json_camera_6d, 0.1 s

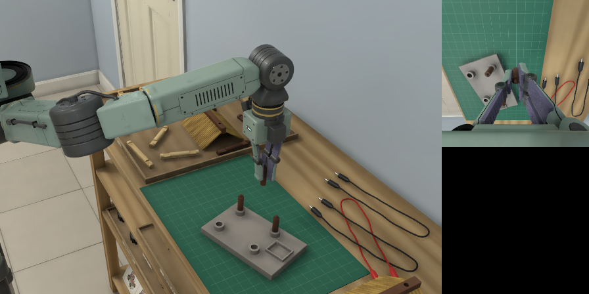R 92 51 1132, -1 83 56, 88 -26 40, 10. Base. Camera 779, 1 -83 -56
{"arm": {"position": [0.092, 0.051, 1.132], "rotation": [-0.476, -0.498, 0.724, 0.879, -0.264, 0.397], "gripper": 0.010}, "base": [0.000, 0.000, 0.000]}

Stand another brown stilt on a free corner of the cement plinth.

{"arm": {"position": [0.083, 0.082, 1.087], "rotation": [-0.476, -0.496, 0.726, 0.879, -0.260, 0.399], "gripper": 0.000}, "base": [0.000, 0.000, 0.000]}
